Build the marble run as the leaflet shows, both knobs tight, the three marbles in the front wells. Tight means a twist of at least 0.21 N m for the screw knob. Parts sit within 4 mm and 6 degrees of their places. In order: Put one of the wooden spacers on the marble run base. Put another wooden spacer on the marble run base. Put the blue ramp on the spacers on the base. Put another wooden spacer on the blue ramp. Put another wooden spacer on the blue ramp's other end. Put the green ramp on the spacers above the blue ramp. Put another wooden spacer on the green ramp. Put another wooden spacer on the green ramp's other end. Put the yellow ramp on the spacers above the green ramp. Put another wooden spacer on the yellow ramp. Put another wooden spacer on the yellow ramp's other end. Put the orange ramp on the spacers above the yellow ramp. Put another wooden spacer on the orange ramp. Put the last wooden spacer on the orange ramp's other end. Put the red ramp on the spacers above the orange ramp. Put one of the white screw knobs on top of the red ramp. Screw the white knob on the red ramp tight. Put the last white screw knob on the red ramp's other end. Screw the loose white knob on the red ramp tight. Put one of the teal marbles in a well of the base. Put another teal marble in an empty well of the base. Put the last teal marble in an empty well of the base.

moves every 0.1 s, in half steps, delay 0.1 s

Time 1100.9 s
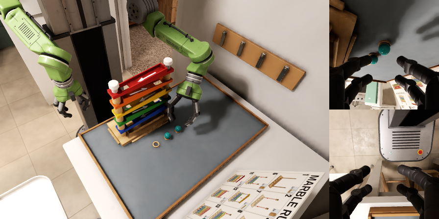C549 R420659385495600507579500562044t518470647i518530647m482530647r482470647e371568429 L524652369475577441593500462040t519528647i518472647m482472647r482527647e484587456

Re498510506
Re498510506
Re498510506 L498498499
Re498510506
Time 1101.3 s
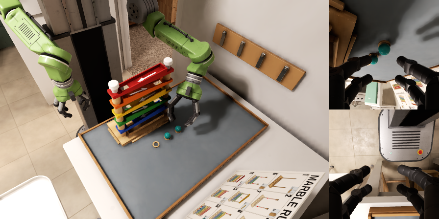C549 R420659385495600507579500562044t518470647i518530647m482530647r482470647e371568429 L524652369475577441593501462040t519528647i518472647m482472647r482527647e484587456

Re498510506
Re498510506
Re498510506
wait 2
L494514490498502499500
L490528483
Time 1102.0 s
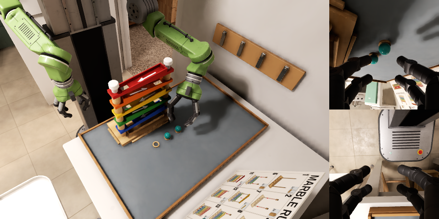C549 R420659385495600507579500562044t518470647i518530647m482530647r482470647e371568429 L524652368475577441593501462040t519528647i518472647m482472647r482527647e484587457

L493536488
L498534493
L499522498
hold
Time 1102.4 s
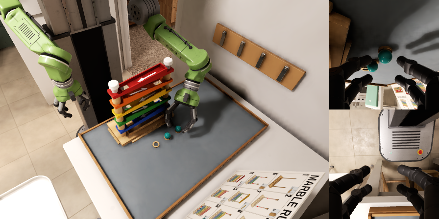C549 R420659384494600507579500562044t518470647i518530647m482530647r482470647e371568429 L523659366475576440592500461040t519528647i518472647m482472647r482527647e486588455

hold
Lt500497500i500503500m500503500r500497500
Lt500491500i500509500m500509500r500492500
Lt500488500i500512500m500512500r500488500
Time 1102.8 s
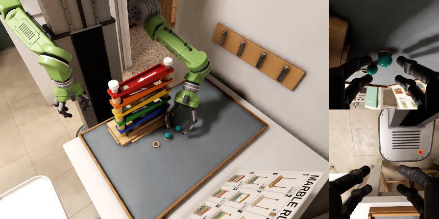C549 R420659385494600507579500562044t518470647i518530647m482530647r482470647e371568429 L523660366475576440592500462039t519527647i518472647m482472647r482527647e486588455

Lt500489500i500512500m500512500r500488500
Lt500497499i500504499m500505499r500495499
Lt500495497i500507497m500507497r500494497
L498500501t500491496i500513494m500510495r500490495
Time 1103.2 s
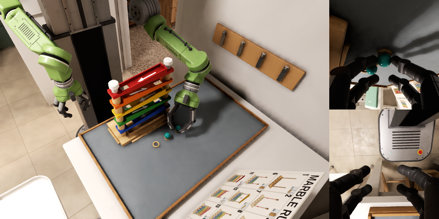C549 R420659385494600507579500562044t518470647i518530647m482530647r482470647e371568429 L523660366475576440592500462021t519518648i518481647m482485647r482515647e486588455

Lt500491496
Lt500488496i500515495m500508497r500492497
Li500514495
hold
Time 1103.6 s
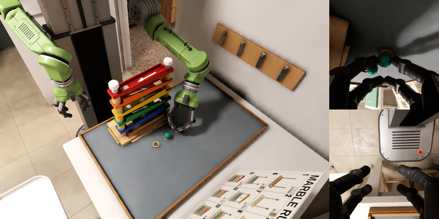C549 R420659385494600507579500562044t518470647i518530647m482530647r482470647e371568429 L523660366475576440592500462020t519518646i518482646m482493642r482507642e486588455

hold
L500476500
L499448498
L498426491
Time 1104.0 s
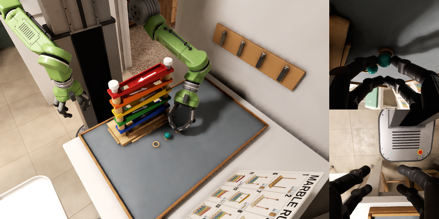C549 R420659385494600507579500562044t518470647i518530647m482530647r482470647e371568429 L523658366475576440592500462019t519517646i518482646m482494643r482507642e486588455

L498412485
L499402475
L498400468502500501500
L497398466
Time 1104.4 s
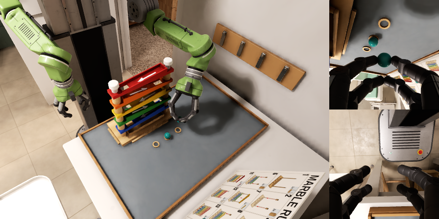C549 R420659385494600507579500562044t518470647i518530647m482530647r482470647e371568429 L522639362476576440592500462019t519517646i518482646m482494643r482507642e485586456

L495398465
L490398468498500499500
L482400474498496501500
L463404483495492503500
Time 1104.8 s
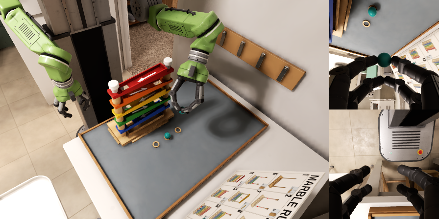C549 R420659384494600507579500562044t518470647i518530647m482530647r482470647e371568429 L521617355476577440593499462019t519517646i518482646m482494643r482507642e489583452

L445412495493488502500
L426424511491482504500
L415440522490478506500
L406452530489476503500
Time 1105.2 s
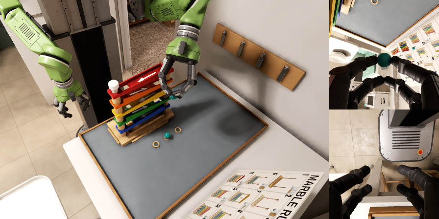C549 R420659384494600507579500562044t518470647i518530647m482530647r482470647e371568429 L510598354482574435596499472019t519517646i518482646m482494643r482507642e486580456

L403464533489474503500
L405478542491472504500
L407492549493470502500
L413508557496466499500
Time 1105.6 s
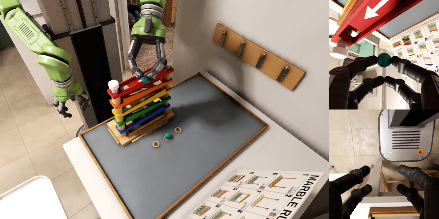C549 R420659385495600507579500562044t518470647i518530647m482530647r482470647e371568429 L490590361494568427600500492019t519517646i518482646m482494643r482507642e484578476

L423524559500464500500
L436540559503464503500
L449556556506464502500
R499500498 L465574550506466502500
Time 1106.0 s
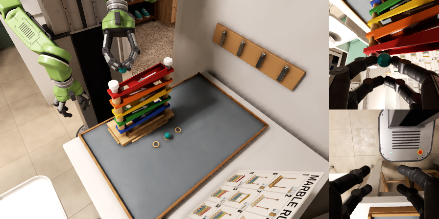C549 R420658385495600507579500562044t518470647i518530647m482530647r482470647e371568429 L474594374513568428598500518019t519517646i518482646m482494643r482507642e503575481

L482588543508468502500
L502598532508472502500
L514602523507476504500
L521604520507478504500
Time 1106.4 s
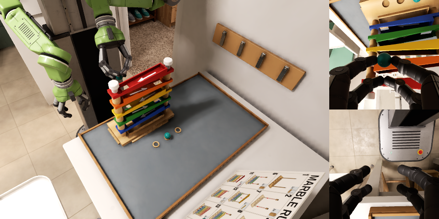C549 R420659384495600507579500562044t518470647i518530647m482530647r482470647e371568429 L470612383529571436591499541019t519517646i518482646m482494643r482507642e509576474

L524602519507480504500
L524602517507480504500
L523598515507480504500
L522584502505486504500
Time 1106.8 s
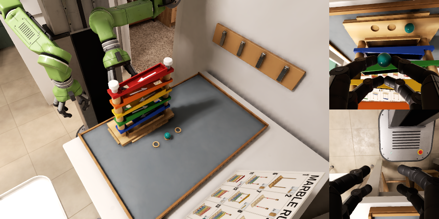C549 R420658385494600507579500562044t518470647i518530647m482530647r482470647e371568429 L475635388537575444584500555019t519517646i518482646m482494643r482507642e508579474

L526566489503492503500
L527548478
L522534475
L513516483
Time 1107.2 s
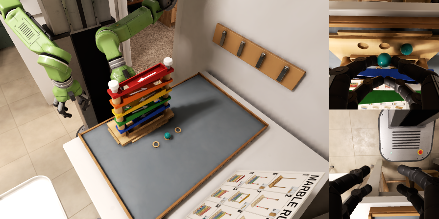C549 R420658384495600507579500562044t518470647i518530647m482530647r482470647e371568429 L480651386540577449579499561019t519517646i518482646m482494643r482507642e504582474

L505504495
L500500500
hold
L500500500
L499508502
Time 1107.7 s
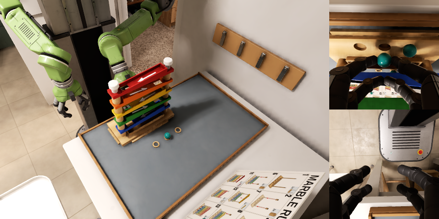C549 R420659385495600507579500562044t518470647i518530647m482530647r482470647e371568429 L482653384539577449579500561019t519517646i518482646m482494643r482507642e502582474

L498518501500498500500
L498520501
L500516500t500492497i500511496m500502499r500498499
L502510501t500497499i500504499m500501500r500499500
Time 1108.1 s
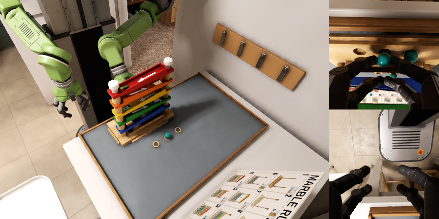C549 R420658385495600507579500562044t518470647i518530647m482530647r482470647e371568429 L481656384540576449579500562019t519517646i518482646m482494643r482507642e501583473

Lt500501500i500499500m500499500r500501500
Lt500501500i500499500m500499500r500501500
Lt500502500i500498500m500498500r500502500
Lt500502500i500498500m500497500r500503500
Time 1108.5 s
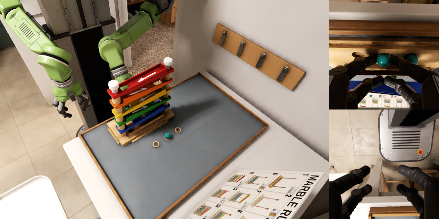C549 R420659384495600507579500562044t518470647i518530647m482530647r482470647e371568429 L482657384540577449579500562023t519519647i518480647m482493643r482508643e501583473

Lt500505500i500495500m500492501r500508501
Lt500504500i500497500m500488503r500511503
Lm500489503r500511503
Lm500491502r500508502
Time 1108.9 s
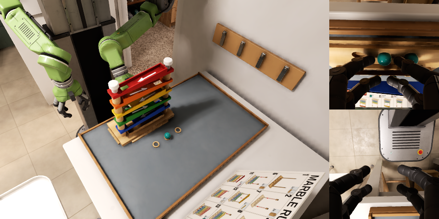C549 R420659384495600507579500562044t518470647i518530647m482530647r482470647e371568429 L482657384540577449579500561031t519523647i518476647m482486644r482514644e501583473

Lm500495501r500505501
Lm500497501r500503501
Lr500502501
hold
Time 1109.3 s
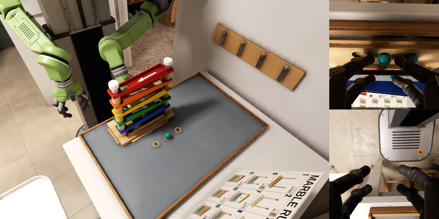C549 R420659384495600507579500562044t518470647i518530647m482530647r482470647e371568429 L482657384540577449579500561032t519524647i518476647m482476647r482523647e501583473

Lm500499500
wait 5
L491482510
L482458520500502500500t500503500i500497500m500497500r500503500
L483430518499514502500t500504500i500496500m500496500r500505500
L485410508499528502500i500496500r500504500
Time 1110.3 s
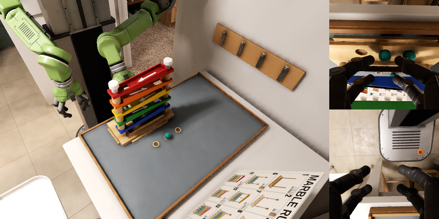C549 R420659384495600507579500562044t518470647i518530647m482530647r482470647e371568429 L480653386539577449579500561033t519525647i518476647m482475647r482524647e504582473

L487398503502536501500
L488392497502540501500e523474544
L491390493502540501500e512476545
Re500498500 L491390493500540500500e498486543
